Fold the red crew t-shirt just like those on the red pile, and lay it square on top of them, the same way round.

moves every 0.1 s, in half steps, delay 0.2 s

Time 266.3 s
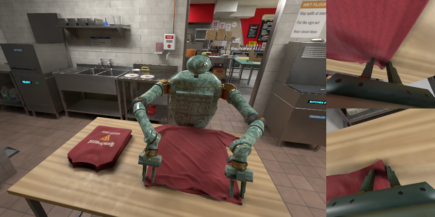C526 R483668376491587451402501519034e463602469 L587667358490587451598500480034e641614439

R497502501
R496500502499500502493 L504502501501500498493
hold
R496502502500500500495 L504502501501500498495
R497502501
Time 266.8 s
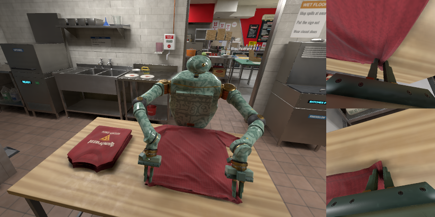C526 R482668377491587451402500519015e463602469 L587667358490586451598501480015e641614439

R494502501502502501496 L504502501500500500495
hold
L502502501498500499503
R497502501500500500500
L502502501501500498495
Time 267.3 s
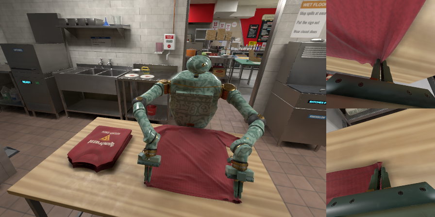C526 R482668377490587451402500520006e463602469 L588667358489586451598501480005e642614439

R497502501500500500490
R497502501
hold
R497502501
hold
hold
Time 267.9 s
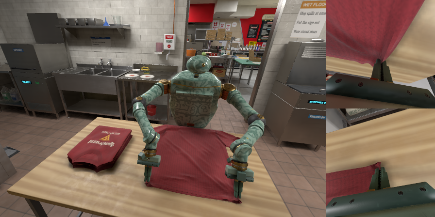C526 R481668377491587451402501519004e463602469 L588667358490586451598500480004e642614439

hold
R494500501498500499500 L501500498501500503500
R493496500498500496500 L502498497500500507500
R492494502496500492500 L505494496499500509500
R492490502495500489500 L505492496498500511500
R492488502495500489500 L506490495499498512500
R490490500495500489500 L505490493499498512500
R492492502494500491500 L503492495500500510500
